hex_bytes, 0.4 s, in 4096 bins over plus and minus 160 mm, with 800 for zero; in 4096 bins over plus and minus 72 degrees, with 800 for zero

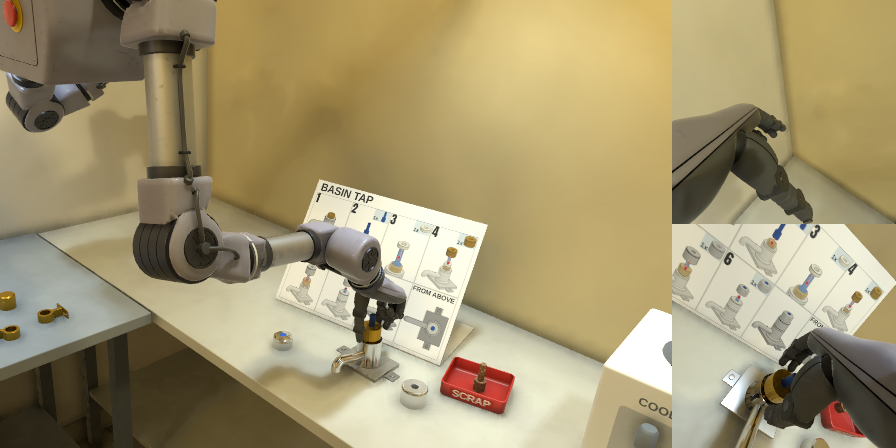R 117 590 996, 0 100 0, 62 0 78, 59, tips 15 10 124, 24 83 125, 5 83 125, -11 40 66, -27 38 59. L -390 244 1632, 44 87 23, 30 10 -95, 96, tips 15 12 123, 26 -105 124, 5 -106 125, -16 -106 122, -40 -102 103. Base. Camera 671, 3 36 93, 100 -8 0

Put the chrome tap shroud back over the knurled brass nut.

7F97FC784800800800648800800800800800800800800800800800800800800800800800800800800800000800800800800800800800800800800800800800800800800800800
